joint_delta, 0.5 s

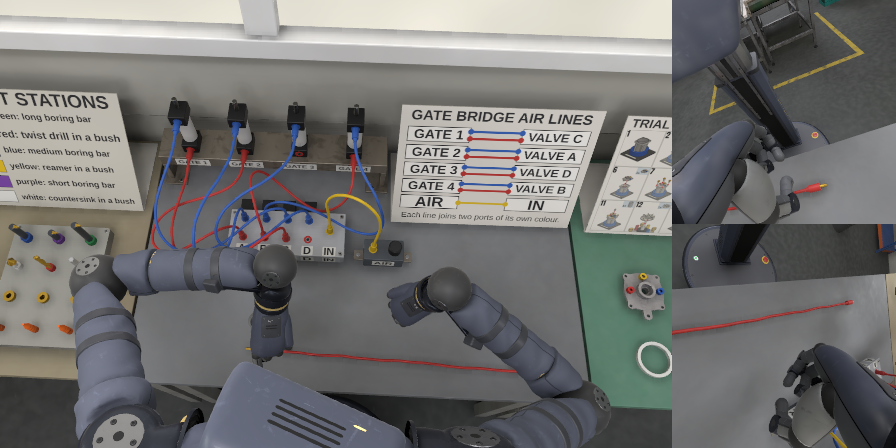R joints 25 47 -36 132 60 -96 -69, 385 -200 109, 47 -26 -84, -43 77 -48, 7, tips 18 31 106, 18 63 108, 6 44 74, -10 40 66, -21 39 60. L joints 65 30 -79 122 -77 106 110, 279 118 148, 9 27 -96, 98 15 13, 10, tips 17 -29 107, 18 -65 108, 7 -44 74, -10 -40 66, -22 -40 59. Torso joints 742. Base. Camera 82 -48 1191, 40 2 -92, 5 -100 0

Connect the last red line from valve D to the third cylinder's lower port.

R591556429438669424379499t500500500i500500500m500500500r500500499l500500500 L525460415448499478465499t500500500i500500500m500500500r500500499l500500500
